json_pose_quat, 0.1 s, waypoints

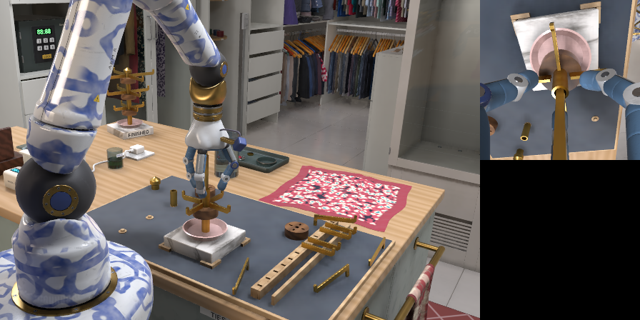R 427 -1 155, 1 1 -100, -79 61 0, 46, tips 0 -32 147, 27 15 147, -27 15 147. Base. Camera -376 -604 572, 79 51 -34, 55 -83 3
{"arm": {"position": [0.427, -0.001, 0.155], "rotation": [0.006, -0.439, 0.898, 0.005], "gripper": 0.046, "thumb": [0.000, -0.032, 0.147], "index": [0.027, 0.015, 0.147], "middle": [-0.027, 0.015, 0.147]}, "base": [0.000, 0.000, 0.000]}

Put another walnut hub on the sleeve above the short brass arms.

{"arm": {"gripper": 0.066, "thumb": [0.000, -0.041, 0.147], "index": [0.035, 0.021, 0.146], "middle": [-0.036, 0.021, 0.147]}}
